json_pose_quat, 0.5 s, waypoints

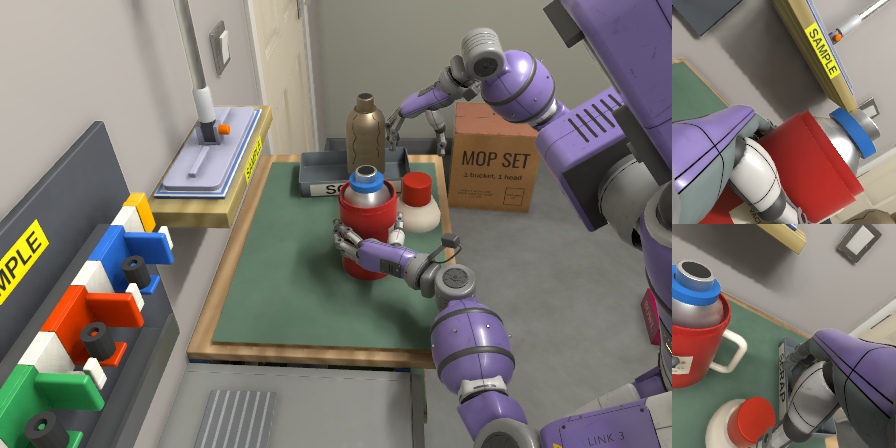R 311 -484 1024, 0 0 -100, 92 -39 0, 83, tips 15 -3 124, 21 96 126, 4 96 125, -13 96 121. L 424 -345 952, 11 -99 0, -99 -11 0, 96, tips 15 12 123, 21 -108 123, 4 -106 125, -13 -106 121. Base. Camera 494 434 1575, -1 -78 -63, -100 5 -5
{"right": {"position": [0.311, -0.484, 1.024], "rotation": [0.000, -0.835, -0.551, -0.002], "gripper": 0.083, "thumb": [0.015, -0.003, 0.124], "index": [0.021, 0.096, 0.126], "middle": [0.004, 0.096, 0.125], "ring": [-0.013, 0.096, 0.121]}, "left": {"position": [0.424, -0.345, 0.952], "rotation": [0.473, 0.527, -0.471, 0.526], "gripper": 0.096, "thumb": [0.015, 0.012, 0.123], "index": [0.021, -0.108, 0.123], "middle": [0.004, -0.106, 0.125], "ring": [-0.013, -0.106, 0.121]}, "base": [0.000, 0.000, 0.000]}

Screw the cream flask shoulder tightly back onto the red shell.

{"right": {"position": [0.310, -0.484, 0.974], "rotation": [0.000, -0.847, -0.531, -0.002], "gripper": 0.084, "middle": [0.004, 0.096, 0.126]}, "left": {"rotation": [0.469, 0.529, -0.472, 0.526], "gripper": 0.089, "thumb": [0.011, -0.028, 0.124], "index": [0.021, -0.079, 0.129], "middle": [0.005, -0.086, 0.126], "ring": [-0.012, -0.095, 0.123]}}
